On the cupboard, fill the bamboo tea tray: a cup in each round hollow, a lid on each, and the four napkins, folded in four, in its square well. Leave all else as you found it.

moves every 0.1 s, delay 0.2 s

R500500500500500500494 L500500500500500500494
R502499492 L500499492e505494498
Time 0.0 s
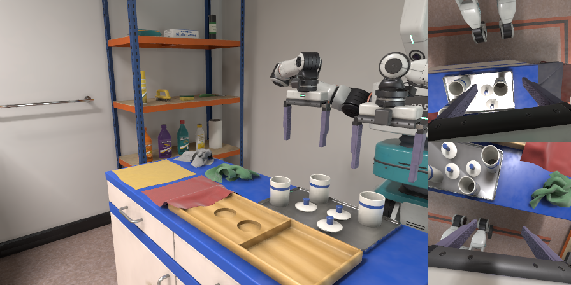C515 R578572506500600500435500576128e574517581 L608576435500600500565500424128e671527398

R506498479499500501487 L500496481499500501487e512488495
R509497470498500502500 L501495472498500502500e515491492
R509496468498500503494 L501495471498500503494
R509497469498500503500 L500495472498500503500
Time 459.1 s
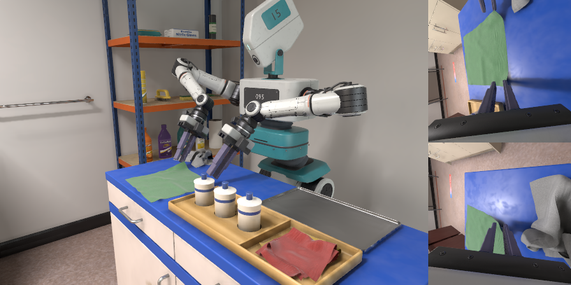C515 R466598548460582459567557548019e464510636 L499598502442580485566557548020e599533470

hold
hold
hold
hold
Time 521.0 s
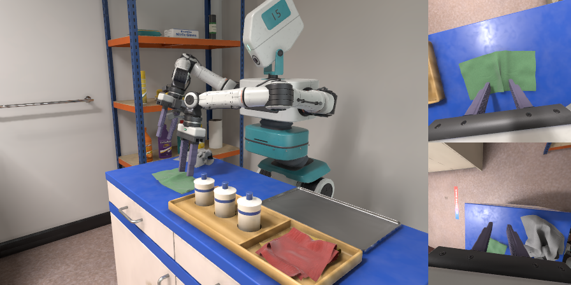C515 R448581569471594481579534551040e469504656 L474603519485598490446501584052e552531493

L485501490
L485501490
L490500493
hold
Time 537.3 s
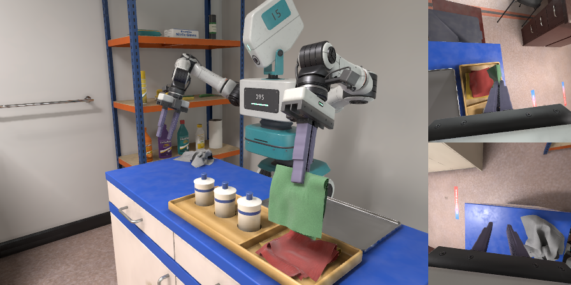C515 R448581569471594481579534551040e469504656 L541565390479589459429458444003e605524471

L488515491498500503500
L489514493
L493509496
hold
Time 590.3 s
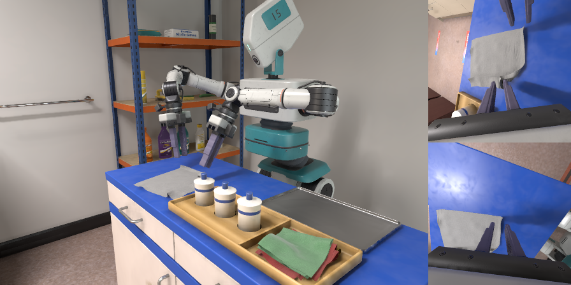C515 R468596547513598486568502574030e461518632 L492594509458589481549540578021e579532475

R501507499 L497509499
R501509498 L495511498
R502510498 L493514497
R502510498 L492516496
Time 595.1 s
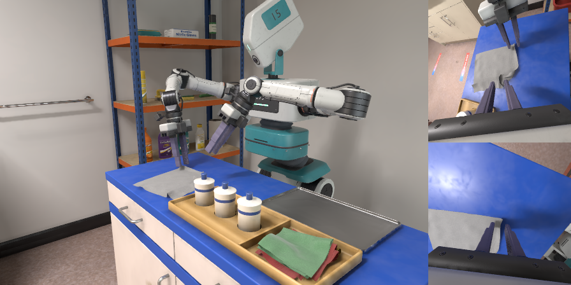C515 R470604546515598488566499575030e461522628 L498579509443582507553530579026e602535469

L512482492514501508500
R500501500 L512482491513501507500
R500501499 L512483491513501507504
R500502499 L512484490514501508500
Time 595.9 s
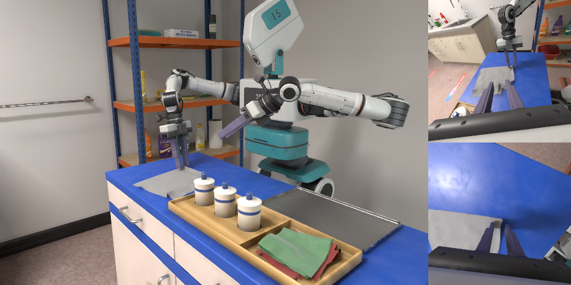C515 R470605546515598488566499575030e461523627 L509563502427557538551507586033e631543473

L502498498503500502503
hold
hold
hold
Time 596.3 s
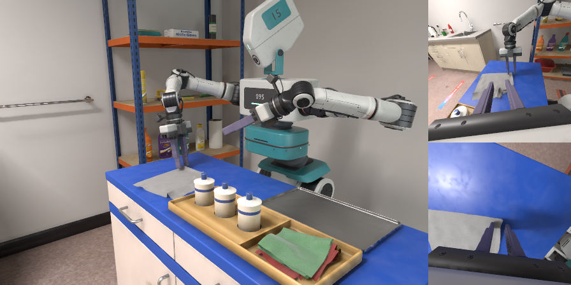C515 R470605546515598488566499575030e461523627 L512559498424547545551501586033e637544475

hold
hold
hold
R500502500
R500505500
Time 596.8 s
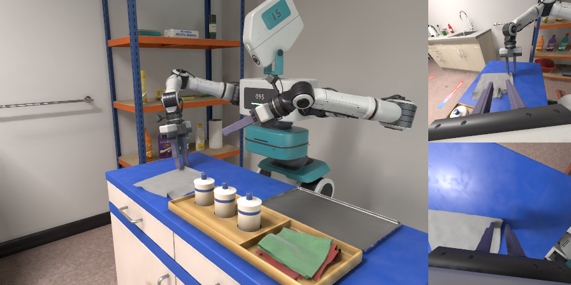C515 R470606546515598488566499575030e461523627 L512560499424547545551500586036e637544475

R501507499
R501506499
R501505500
L500500500
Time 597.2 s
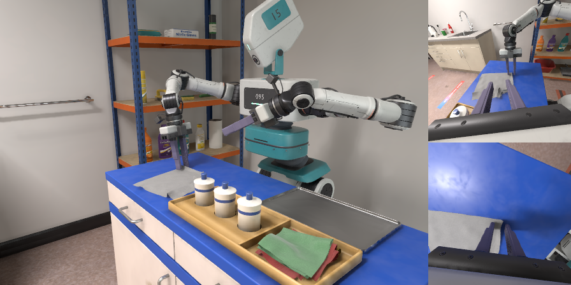C515 R470607546515598488566499575030e461523627 L512560499424547545551500586036e637544475

R501504501
R501503501
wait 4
R500503501501500499492
hold
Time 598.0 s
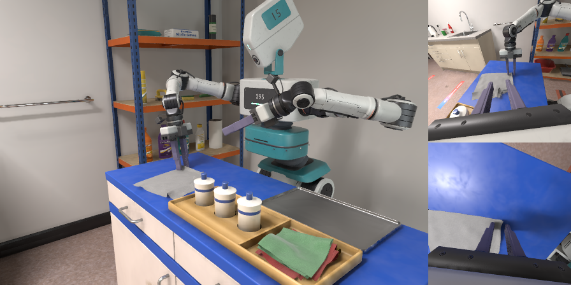C515 R470607545514598487566500575030e461523627 L512560499424547545551500586036e637544475

hold
R501503501500500500500
hold
hold
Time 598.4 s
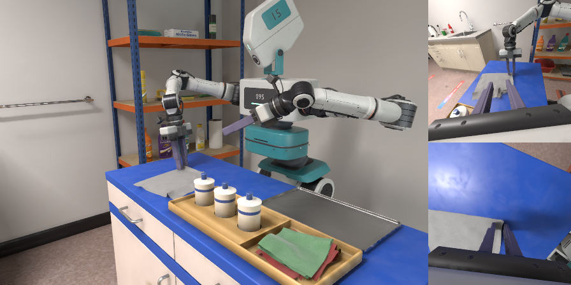C515 R470607545515598487566500575022e461524627 L512560499424547545551501586036e637544475

R500502501501500499491
hold
hold
R501503500
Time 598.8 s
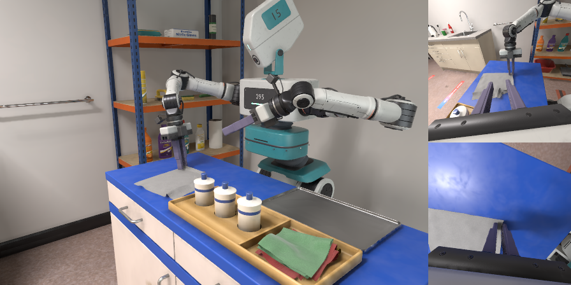C515 R470607545515598488566500575013e461523627 L512560499424547545551500586036e637544475

R501503500500500500493
R501503501500500500494
R500503501500500500495
hold
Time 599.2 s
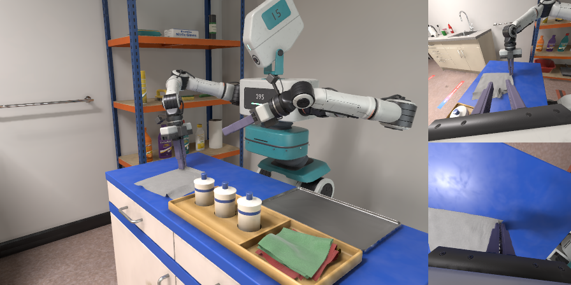C515 R470607545514598487566500575003e461524627 L512560499424547545551501586036e637544475

hold
R500502501
hold
R500503501
hold
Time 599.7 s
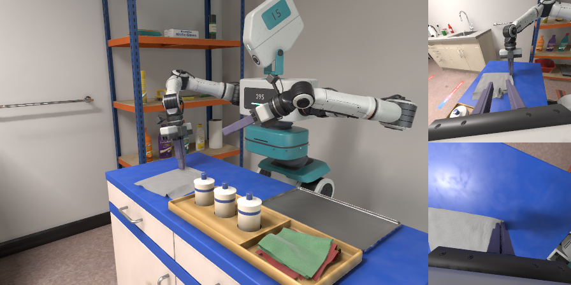C515 R470607545514598487566500575001e461523627 L512560499424547545551500586036e637544475

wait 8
R500494500
R500488500
R500483498501501500500
R499481498
R499480497
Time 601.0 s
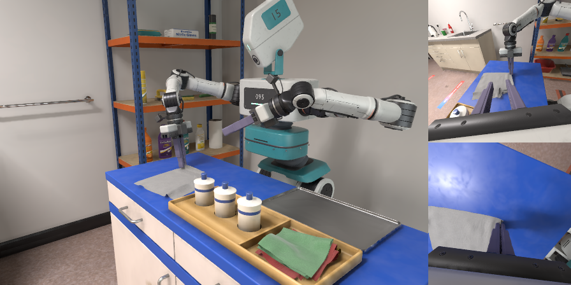C515 R470605545515598487566500575001e461523627 L512560499424547545551500586036e637544475

R499479497
R499477496499496503500
R499476494498493506500
R499474493498492507500
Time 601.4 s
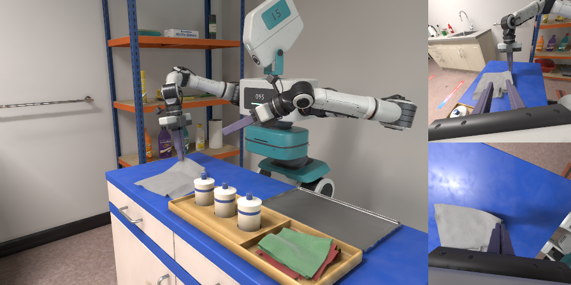C515 R470596544514598488567499574001e462519627 L512560499424547545551500586036e637544475

R497472492498491507500
R497470490497491508500e509482496
R497470489497492508500
R497468489498492508500
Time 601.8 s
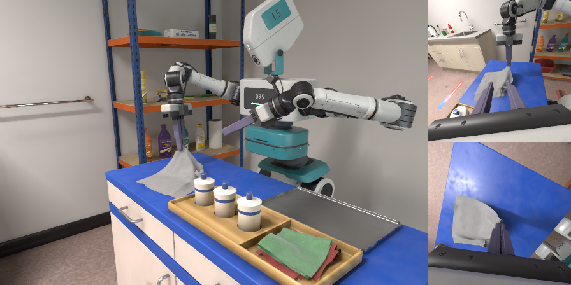C515 R469584541506599486557508582001e464514626 L512560499424547545551500586036e637544475

R496468488498491507500
R497468487497491507500
R496469488497492508500
R496469488498492508500
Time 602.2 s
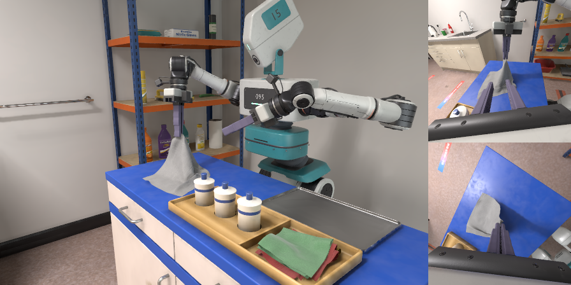C515 R467571536497598483545517588001e468507623 L512560499424547545551500586036e637544475

R497470489498491508500
R497472489497491508500
R496474490498491508500
R496476491501490508500
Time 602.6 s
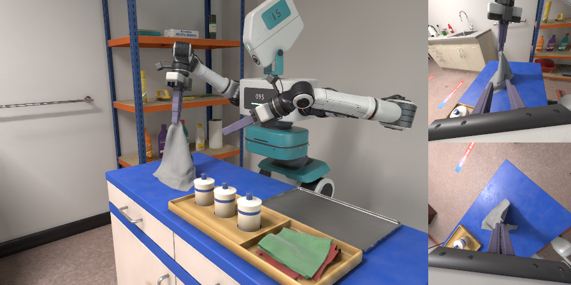C515 R466559532489597479532523592001e472502620 L512560499424547545551500586036e637544475

R497477492503489509500e515487488
R497477493505488510500e516488486
R497477493505488510500e515491485
R497478492505488510500
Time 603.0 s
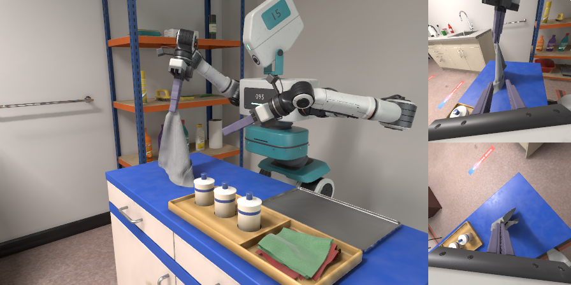C515 R464546527479595477513526596001e477497617 L512560499424547545551500586036e637544475

R497478493505488510500
R497479493505488510500
R497480493505488510500
R497480493505487509500
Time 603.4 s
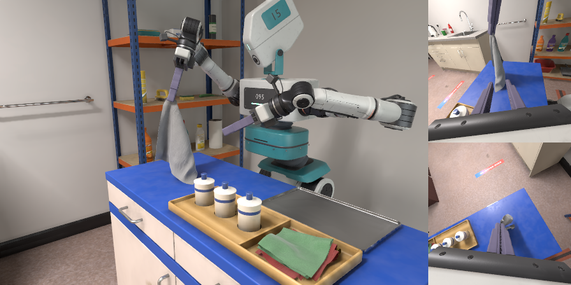C515 R463536524470593480491519598001e484494610 L512560499424547545551500586036e637544475

R497480494505488509500
R497481494505488510500
R497482494505488511500
R497483494505488510500
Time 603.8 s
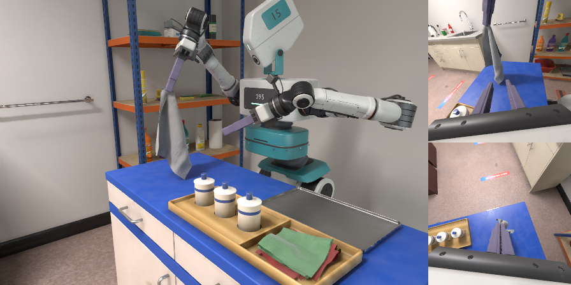C515 R462527521461590480471508595001e490492605 L512560499424547545551500586036e637544475

R497483494506488510500
R496483495506488510500
R497485495505488509500
R498491497502493505500
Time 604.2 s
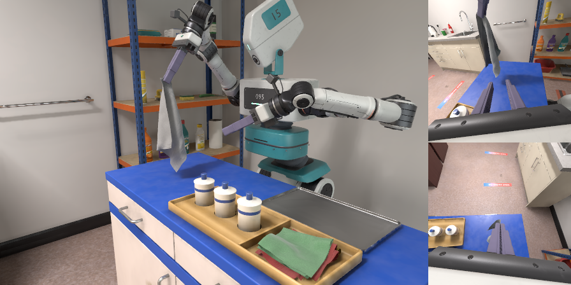C515 R460519519451585479454495589001e495490602 L512560499424547545551500586036e637544475

hold
hold
hold
R500500500501499500500
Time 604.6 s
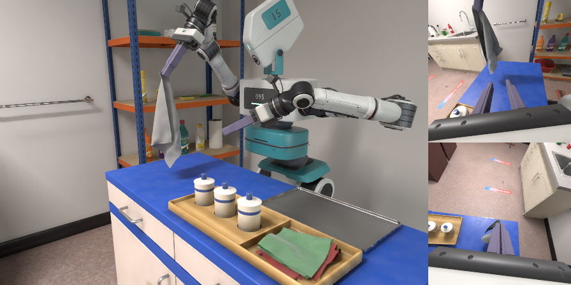C515 R459515517446581477445487583001e496489602 L512560499424547545551500586036e637544475

hold
R500501500500500500500
hold
R500500500
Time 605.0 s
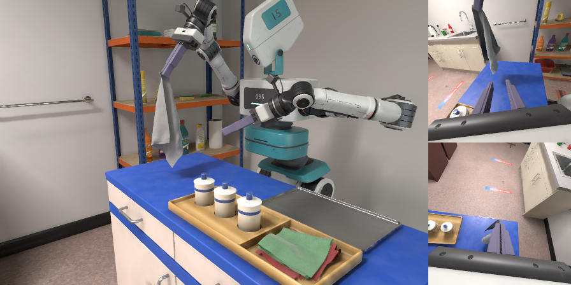C515 R459515517446581478445486582001e496489602 L512560499424547545551500586036e637544475

hold
hold
hold
hold
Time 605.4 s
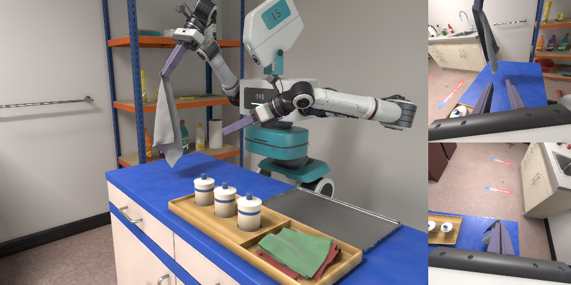C515 R459515517446581477445487582001e496489602 L512560499424547545551500586036e637544475

hold
hold
hold
hold
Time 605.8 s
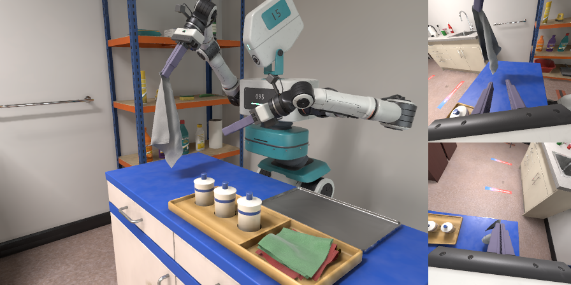C515 R459515517446581477445487582001e496489602 L512560499424547545551500586036e637544475

hold
hold
hold
hold
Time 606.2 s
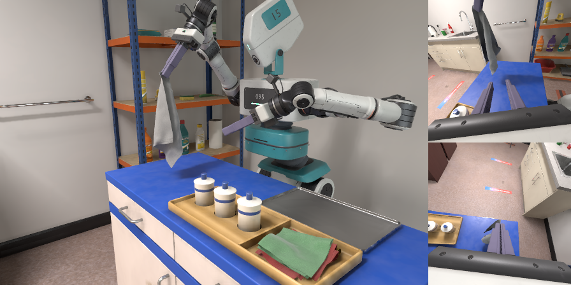C515 R459515517446581477445487582001e496489602 L512560499424547545551500586036e637544475

hold
hold
hold
hold
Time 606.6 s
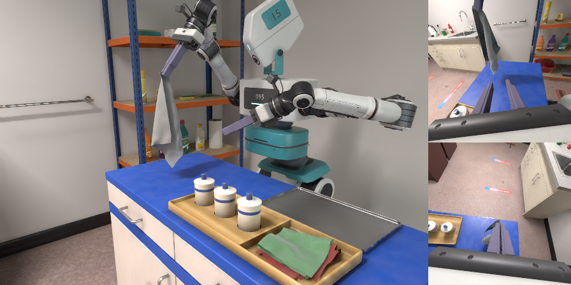C515 R459515517446581477445487582001e496489602 L512560499424547545551500586036e637544475

hold
hold
hold
hold
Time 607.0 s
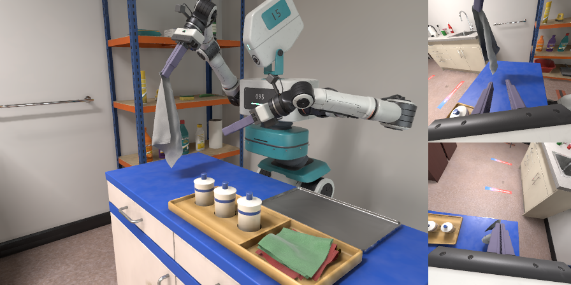C515 R459515517446581477445487582001e496489602 L512560499424547545551500586036e637544475

hold
hold
hold
hold
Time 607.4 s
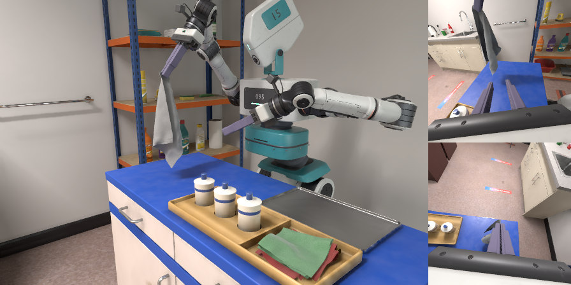C515 R459515517446581477445487582001e496489602 L512560499424547545551500586036e637544475

L497495503502498504497
L493490506505497509500
L491488508506496511500
L491488507506496512500
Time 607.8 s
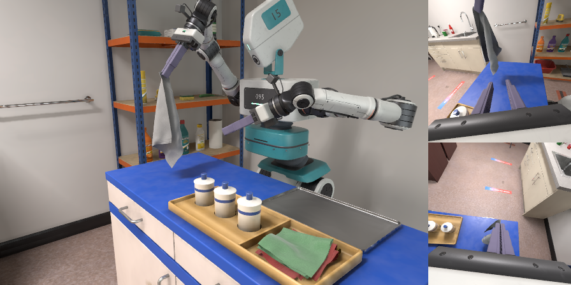C515 R459515517446581477445487582001e496489602 L512559499423546545550501586036e637544475

L491488507505496512500
L491488508506495511497
L491488508506495511500
L492489506505496511500
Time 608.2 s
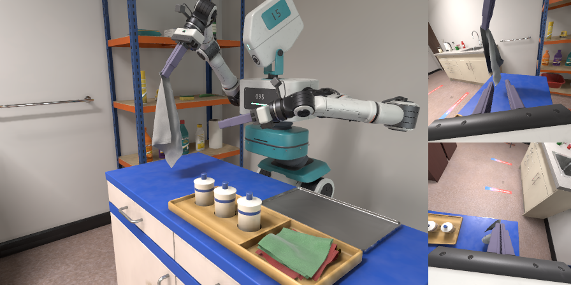C515 R459515517446581477445487582001e496489602 L508554502414526543545501590033e640545476

L495494503503498507500
hold
hold
hold
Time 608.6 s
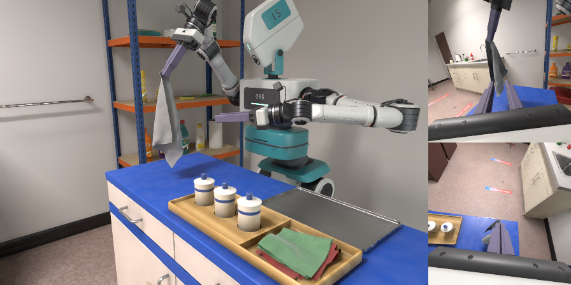C515 R459515517446581477445487582001e496489602 L504550505409511539539500592030e641547477

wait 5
R501500503498506497500 L501500500
R501499505495512494500
R501499505494514494500 L501500500500500499500
R501500505494514494500 L501500500
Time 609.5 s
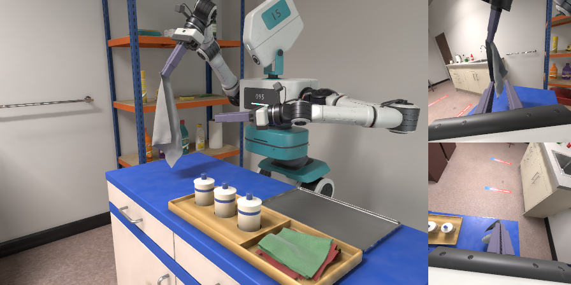C515 R460515518447582478448489585001e497489602 L504550505409511539539500592030e641547477

R501500506494514493500 L502501500
R501499506494514493500
R501499506495514493500 L501500500
R502500505494514493500 L501500499
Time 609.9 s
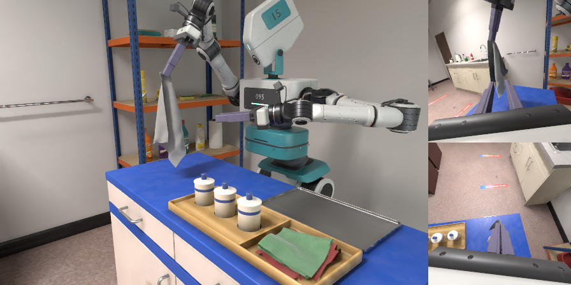C515 R460515520451585481467501594001e497489601 L505550505409511539539500592030e642546477

R502500505494514493500
R501499505494514494500 L501500500500500499500
R502500505494514494500 L502500500
R502500505494514493500 L502501500
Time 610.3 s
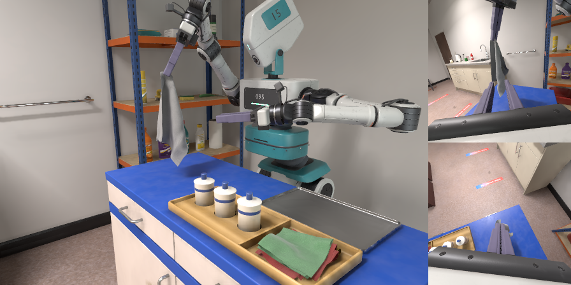C515 R461515523456589483488512598001e498490600 L506550505409511539539500592030e642546477

R502499505494514493500
R501500505495514493500 L501501500
R502500505495514493500
R502500504494513493500 L502500500
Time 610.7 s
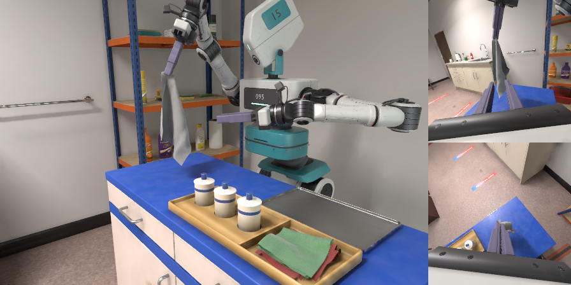C515 R462515525462591484511522597001e497490600 L506550505409512539539500592030e643546478

R502499505494514494500 L502500500500500499500
R502500505494514493500
R503500504494514493500 L501500500
R502500504494514493500 L501501500
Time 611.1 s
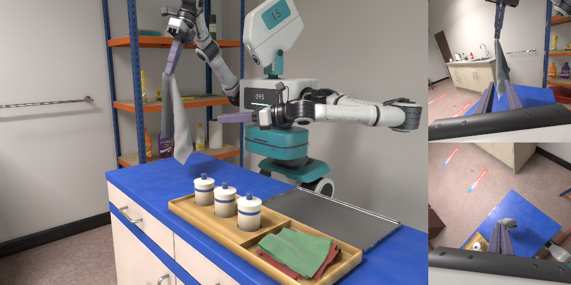C515 R462514527468593483533527590001e496490602 L507550505409513539539499592030e643546478

R503500504494514494500 L501501500499501500500
R503500504494514494500 L501500500
R503500504494513493500 L501500500
R503500503494513493500e496497510
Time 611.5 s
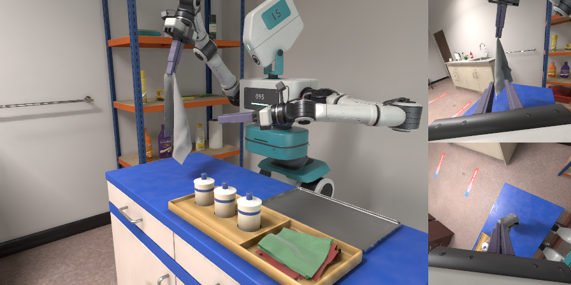C515 R464515529474595481554531578001e493489605 L507551505409513539540500592030e644546478

R503500503494514493500 L501501501500500499500
R503500503495514493500 L502500501
R503499503496515494500
R503500503498515494500 L501501500
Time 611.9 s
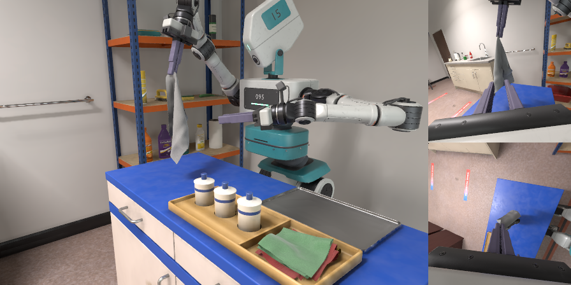C515 R465515530479595477572531562001e491488609 L508551505409514540540500592030e644546478

R503500503499516494500 L501501500
R503501503499516494500 L501501500
R504501503499515495500 L502500500500501499500
R504500503499515495500 L502500501
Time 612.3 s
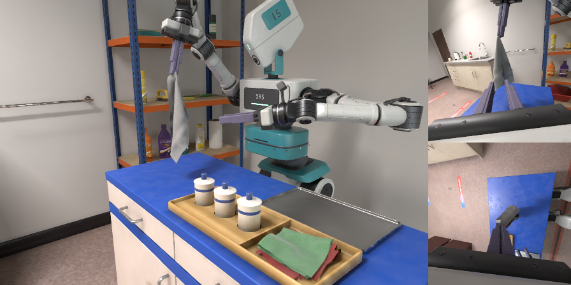C515 R466514531483596478587525542001e491488610 L508551505409514540540500592030e644546478

R504500503500516494500
R503500503500516494500 L501501500
R503501503499516494500 L501501500500501500500
R503501503499516494500
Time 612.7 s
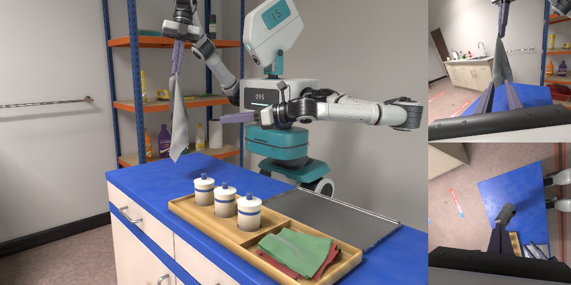C515 R468515533486597480596518520001e492488609 L509551505410515541541499591030e645545479

R503501503499515495500 L501500501
R504501503499515495500
R504500503499516494500 L502500500499500499500
R503500503499516494500 L501501500499501499500
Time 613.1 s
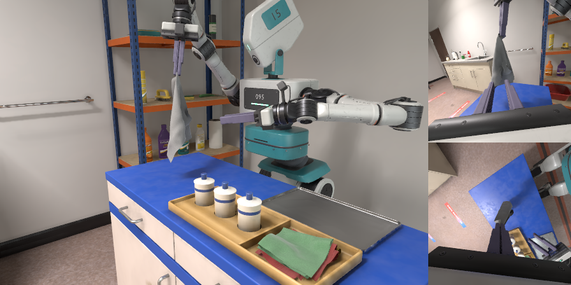C515 R469515534490598482599510496001e492488608 L509551505410515541542499591030e645545479

R503501503499515494500 L501501501
R503501503499515494500
R504501503499516494500 L501500500
R504501502499516495500 L502500500
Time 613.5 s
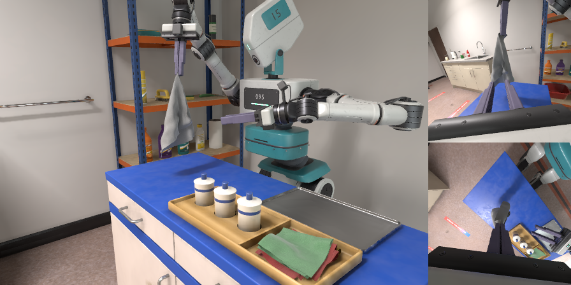C515 R471515535494598482596501472001e491488609 L510551506411516542543500590030e645545479

R504501502499515495500 L502500501500501500500
R504501503499515494500
R503501503499516494500e499497506 L501501500
R503501502499516494500 L501501501500500499500
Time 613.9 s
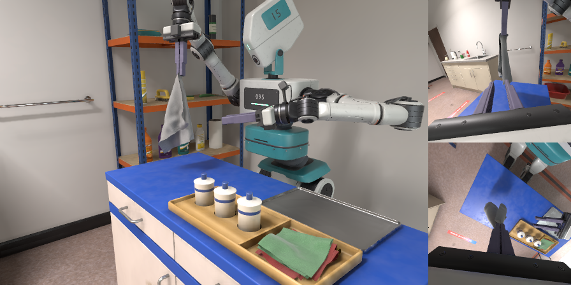C515 R473516536498598482586493450001e490488611 L511551506411516542543500590030e646545479

R504501502499516494500 L501501501500501499500
R504501503499516494500 L501500501
R504501503499515494500
R504501502499515494500 L502500501
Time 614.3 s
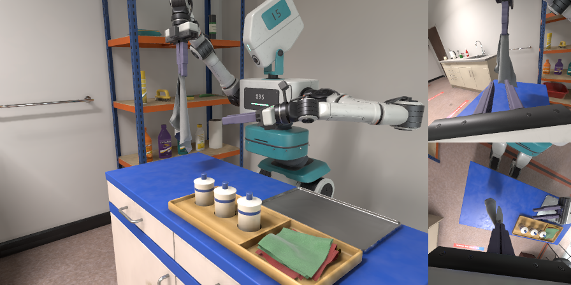C515 R474516537502598480571484431001e489487614 L511552506411517543544500590030e646545479

R504501502499516494500
R504501502500515495500 L501501500
R502501501500509497500 L500501501500501499500
hold
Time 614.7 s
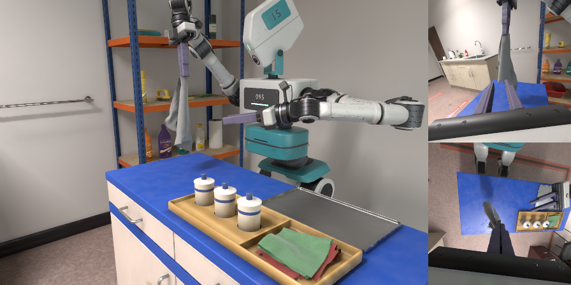C515 R476517538506597478551478417001e487487618 L512552506412517543544499590030e646545479

hold
hold
hold
hold
